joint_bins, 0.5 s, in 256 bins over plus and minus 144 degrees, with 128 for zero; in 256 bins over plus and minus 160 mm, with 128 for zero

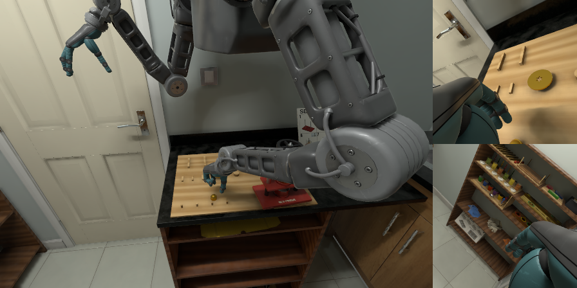R joints 10 11 -9 144 7 -115 16, 411 -206 1342, 0 0 -100, 100 0 0, 96, tips 15 -12 123, 21 106 124, 4 106 125, -13 107 122. L joints -15 44 -72 110 -12 -28 15, 61 52 933, -1 1 -100, -33 94 1, 39, tips 15 -20 125, 24 -73 125, 6 -74 125, -10 -40 66. Torso joints 685. Base. Camera 250 593 1465, -28 -81 -51, -94 34 -2

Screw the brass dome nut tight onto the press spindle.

128 128 128 128 128 128 128 255 128 128 128 128 128 128 128 128 128 128 128 128 130 127 128 126 129 129 128 104 128 128 127 128 128 128 128 128 128 128 128 128 128 128 128 128
